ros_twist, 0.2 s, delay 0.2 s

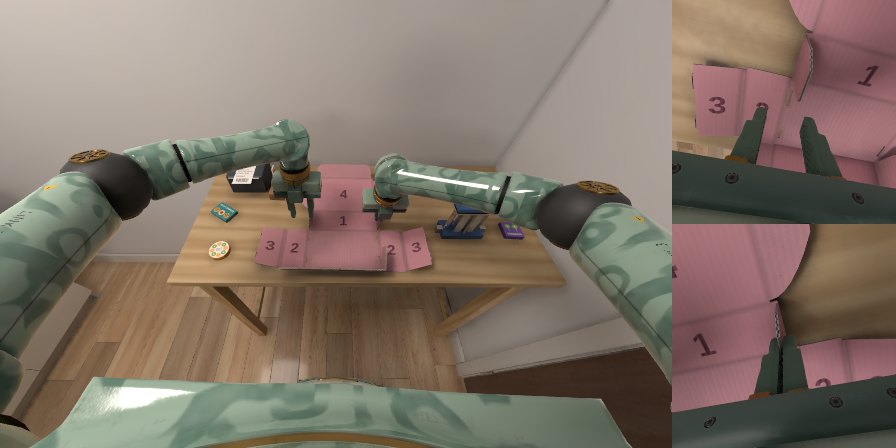R 560 -109 876, 25 -2 -97, 1 -100 2, 2. L 525 108 926, -7 -1 -100, 1 -100 1, 36. Base. Head 2 53. Camera 126 3 1409, 60 2 -80, 4 -100 0

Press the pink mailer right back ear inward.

right_twist: {linear: {x: -0.050, y: 0.004, z: 0.000}, angular: {x: -0.01, y: -0.90, z: 0.03}}
right_gripper: {position: 0.000}
left_twist: {linear: {x: 0.000, y: 0.000, z: 0.000}, angular: {x: 0.00, y: 0.00, z: 0.00}}
left_gripper: {position: 0.036}
cmd_vel: {linear: {x: 0.000, y: 0.000}, angular: {z: 0.00}}
head: {pan: 0.00, tilt: 0.00}
